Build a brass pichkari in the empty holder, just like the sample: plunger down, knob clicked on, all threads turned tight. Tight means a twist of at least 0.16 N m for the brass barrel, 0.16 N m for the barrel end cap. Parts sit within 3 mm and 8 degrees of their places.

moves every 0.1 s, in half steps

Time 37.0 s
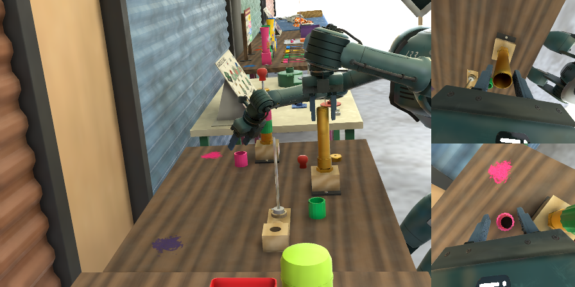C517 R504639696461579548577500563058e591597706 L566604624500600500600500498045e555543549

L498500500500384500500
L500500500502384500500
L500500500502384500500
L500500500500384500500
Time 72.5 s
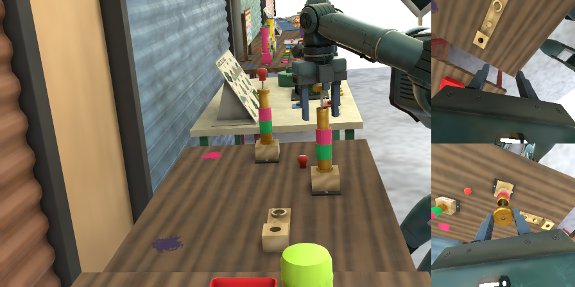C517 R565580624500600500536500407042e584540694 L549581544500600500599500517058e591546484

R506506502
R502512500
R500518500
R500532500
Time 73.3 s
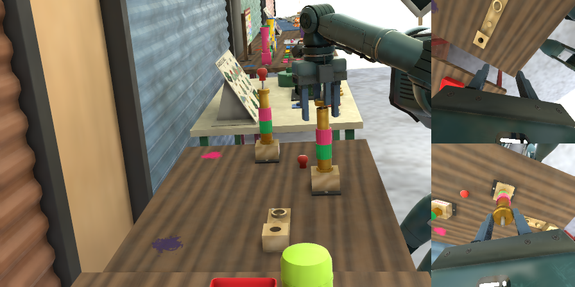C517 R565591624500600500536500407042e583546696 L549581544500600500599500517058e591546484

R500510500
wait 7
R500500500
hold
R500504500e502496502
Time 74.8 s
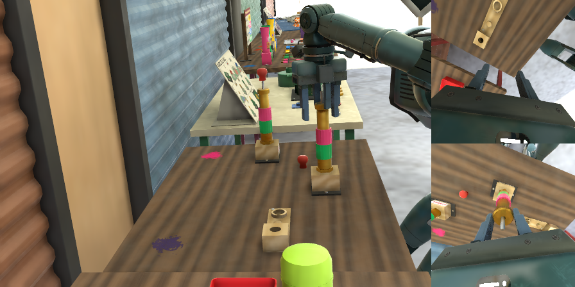C517 R565594624500600500536500407042e583547696 L549581544500600500599500517058e591546484

hold
hold
R500504498
R500508500500506500500
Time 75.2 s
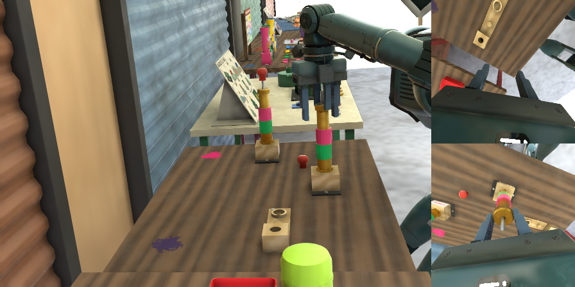C517 R565595624500600500535500406042e583547696 L549581544500600500599500517058e591546484

R500506500500544500500
R500504500500588502500
R500504500500608502500e510474499
R500504502500612500500
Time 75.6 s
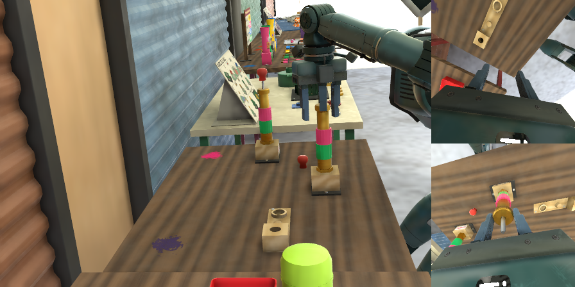C517 R565595624500600500475500403042e584544696 L549581544500600500599500517058e591546484

R500504502500614500500
R500506502502614500500e510472495
R500506502502614500500
R502506502502612500500
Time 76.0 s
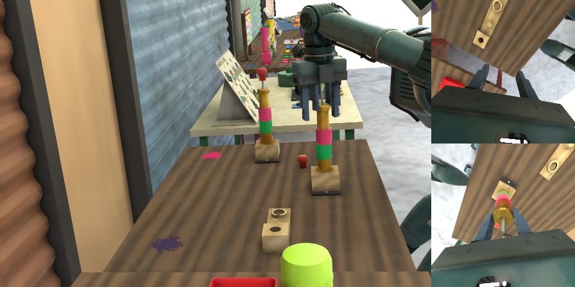C517 R565595624500600499411499454042e586538696 L549581544500600500599500517058e591546484

R502506502502612500500
R502506502502612500500e513468491
R500506502502612500500
R500506502502612500500
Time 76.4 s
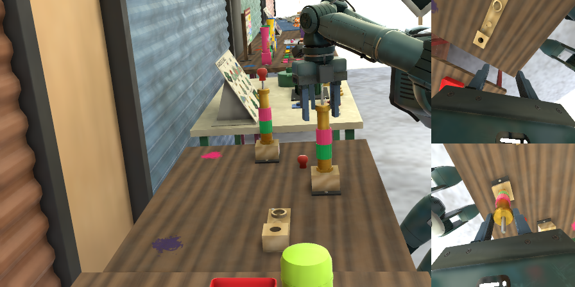C517 R565595624499600499406500534042e589532695 L549581544500600500599500517058e591546484

R502506504502612500500e515470489
R502506504502614500500
R502506502502612500500
R500506502502612500500e517464481
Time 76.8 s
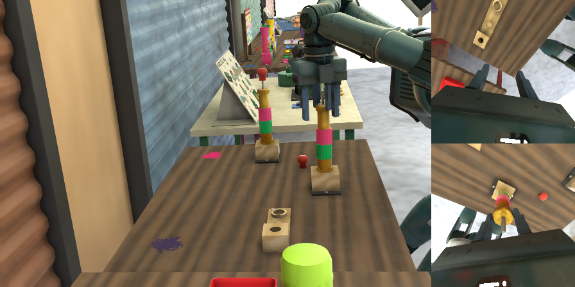C517 R565595624500600499461501592042e592526693 L549581544500600500599500517058e591546484

R500508502502612500500
R502508504502612500500
R502508504504612500500
R502508504504614500500e524462468
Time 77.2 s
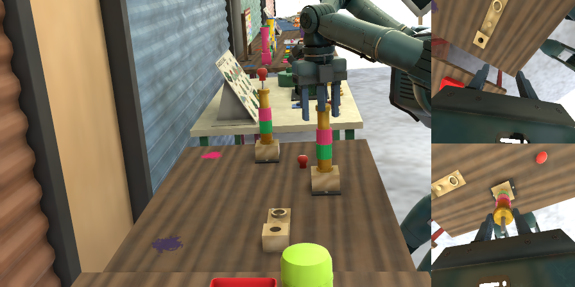C517 R565595624499600499541502591042e597519689 L549581544500600500599500517058e591546484

R502508504504614498500e526460464
R502508504504614498500
R502508504504612498500
R502508504504606498511
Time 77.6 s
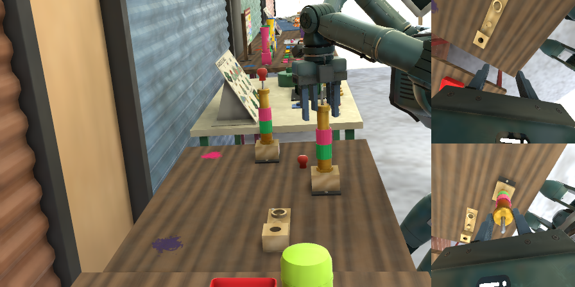C517 R565594624499600499595502532042e603510682 L549581544500600500599500517058e591546484

R504508502502568498500
hold
R500500500
hold
hold
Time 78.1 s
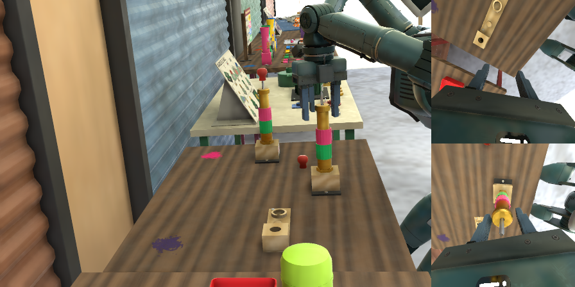C517 R565596624500600500599500513053e604508679 L549581544500600500599500517058e591546484

R500500500500452500500
R500500500500402498500
R500500500500382498500
R498500500500382500500
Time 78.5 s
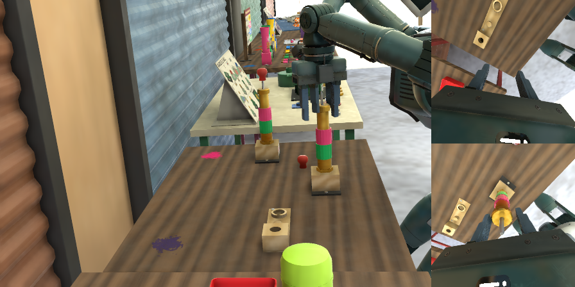C517 R565595624500600500569500572053e600514685 L549581544500600500599500517058e591546484

R500500500498382500500e478534527
R500500500498382498500
R500500500500382498500
R498500498500382500500
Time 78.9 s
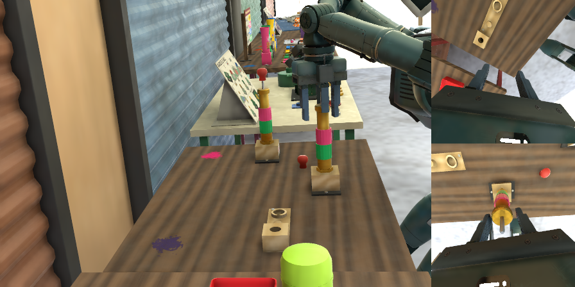C517 R565596624500600500489500599053e595522690 L549581544500600500599500517058e591546484

R500500498498380500500e481534517
R502500500498382498500
R500500500500382498500
R498500500500380500500
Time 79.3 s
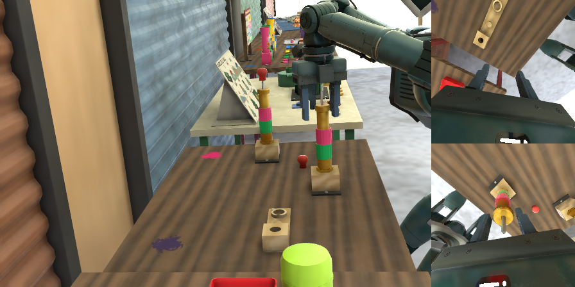C517 R565595624500600500416500554053e590529694 L549581544500600500599500517058e591546484

R500500500498382500500e487530509
R502500500500382498500
R500500500500382498500
R498500498500382500500e486530505
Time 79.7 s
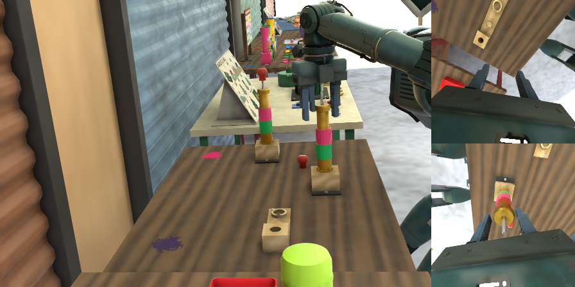C517 R565595624500600500404500471053e587537695 L549581544500600500599500517058e591546484

R500500500498382500500
R502500500500380498500e488526501
R500500500500380498500
R498500498500382500500
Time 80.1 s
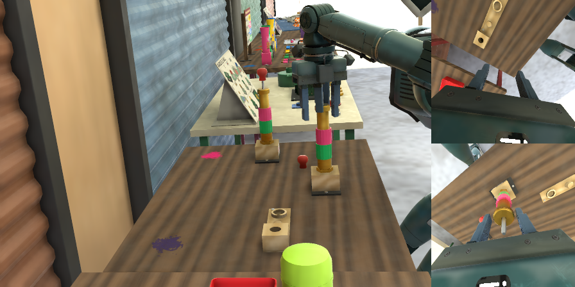C517 R565595624500600500462500407053e584543696 L549581544500600500599500517058e591546484

R500500500500382500500e492522502
R500500500500388500479
R500500500500430500500
hold
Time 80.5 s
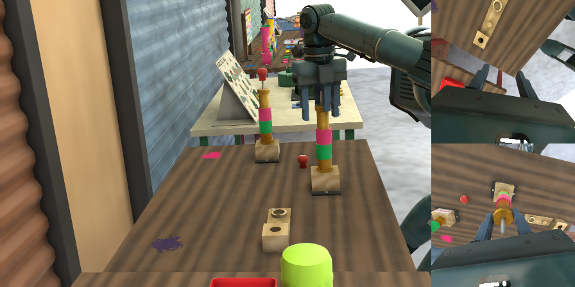C517 R565595624500600500525500403042e583547697 L549581544500600500599500517058e591546484

R500500500500496500500
R500500500500508500500
R500502500500550500500
R500502500500594500500
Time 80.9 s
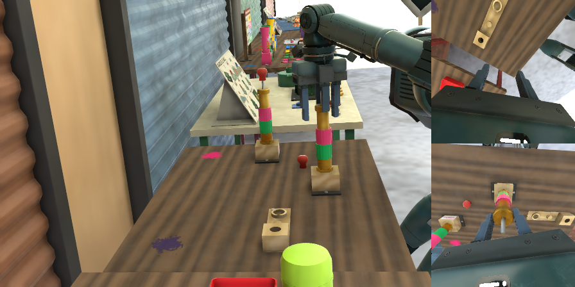C517 R565595624500600500501500400042e583546697 L549581544500600500599500517058e591546484

R500502500500614500500e510472497
R500502500500618500500
R500502502500618500500
R500502502502620500500e512470495
